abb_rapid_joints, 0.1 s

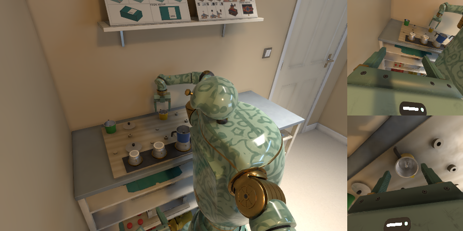R joints 85 126 -87 102 -111 95 -134, 175 -653 944, 0 1 -100, -99 16 0, 82. L joints 40 79 -25 128 -56 54 -70, 403 181 1089, 16 -94 -31, -98 -17 2, 97. Torso joints 280. Base. Camera 391 508 1637, -21 -82 -53, -97 25 0
T_ROB_R: MoveAbsJ [84.9,126.1,-86.7,102.0,-111.4,95.4,-134.0], vmax, fine, tool0;
T_ROB_R: g_MoveTo 81.7;
T_ROB_L: MoveAbsJ [39.5,79.1,-25.3,127.8,-55.7,54.4,-69.8], vmax, fine, tool0;
T_ROB_L: g_MoveTo 97.2;
Set_torso [279.7];
Set_base [0.0,0.0,0.0];

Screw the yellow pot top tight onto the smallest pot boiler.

T_ROB_R: MoveAbsJ [85.4,126.5,-88.2,102.1,-111.3,94.1,-133.9], vmax, fine, tool0;
T_ROB_L: MoveAbsJ [39.6,79.0,-25.4,127.7,-55.8,54.4,-69.7], vmax, fine, tool0;
